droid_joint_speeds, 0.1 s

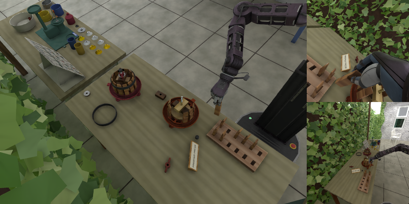R joints 37 77 -60 111 41 -33 50, 479 -304 227, 14 12 -98, 99 8 15, 4, tips 12 30 105, 20 46 106, 5 47 105, -8 36 47, -18 35 43. Torso joints 808. Base. Camera 1051 -107 1082, -35 -43 -83, -70 71 -7

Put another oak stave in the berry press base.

[-0.50, 0.07, 0.17, -0.33, -1.15, -0.16, 1.73, 1.00, 0.000, 0.000, 0.000, 0.000, 0.000, 0.000, 0.000, 0.000, 0.000, 0.000, 0.000, 0.000, 0.000, 0.000, 0.000, -0.002, 0.000, 0.000, 0.00]
